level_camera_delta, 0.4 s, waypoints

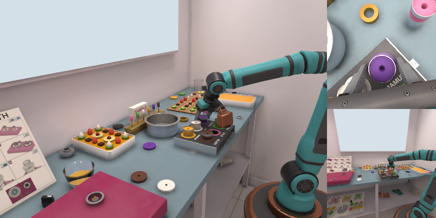R 195 451 1123, -19 91 37, 88 -1 47, 65. Base. Camera 524, -1 33 94, 100 2 0

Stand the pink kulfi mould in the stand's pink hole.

R506440506491553498500 B500500500
